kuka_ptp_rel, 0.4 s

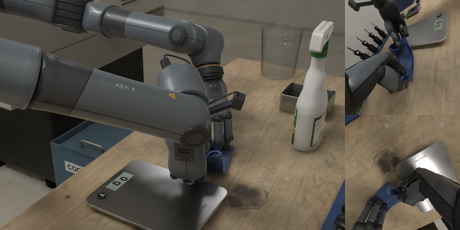R joints 78 96 -100 92 -53 56 -71, 547 -329 50, 33 78 -53, -20 -49 -85, 2, tips 17 38 123, 24 57 124, 6 57 124, -14 43 57. L joints 81 -2 -57 42 90 -63 -41, 599 -223 20, 0 1 -100, 2 100 1, 16, tips 17 -32 123, 25 -64 124, 6 -66 123, -14 -63 121. Torso joints 621. Camera 323 -1056 536, 21 87 -45, 97 -24 -1

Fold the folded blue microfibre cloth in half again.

R: PTP_REL {A1 0.10, A2 0.07, A3 0.04, A4 0.08, A5 -0.06, A6 0.09, A7 0.10}
R: GRIP(0.0)
L: PTP_REL {A1 2.34, A2 -1.77, A3 -1.53, A4 -3.55, A5 1.37, A6 -0.50, A7 -0.17}
L: GRIP(12.5)
L: SET_thumb({thumb_x -0.1, thumb_y -0.7, thumb_z -0.9})
L: SET_index({index_x -0.1, index_y 1.1, index_z -0.1})
L: SET_middle({middle_x 0.0, middle_y 1.8, middle_z -0.7})
L: SET_ring({ring_x 0.2, ring_y 1.7, ring_z -0.1})
